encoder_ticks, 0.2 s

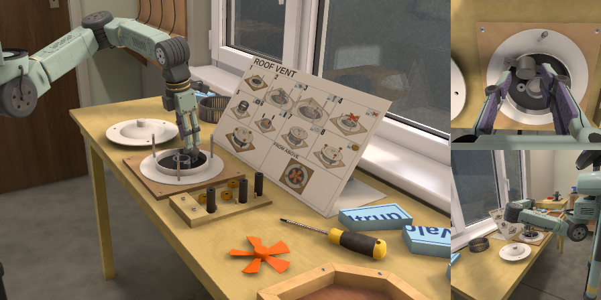R joints -34 108 84 116 81 87 -84, 645 -188 82, 16 3 -99, 1 -100 -2, 47. Torso joints 582. Base. Camera 134 -1264 568, 46 79 -40, 86 -50 1
1665,3281,3007,3372,2964,3041,1089,47,582,0,0,2048

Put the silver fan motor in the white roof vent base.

1672,3270,3027,3361,2973,3033,1088,47,582,0,0,2048
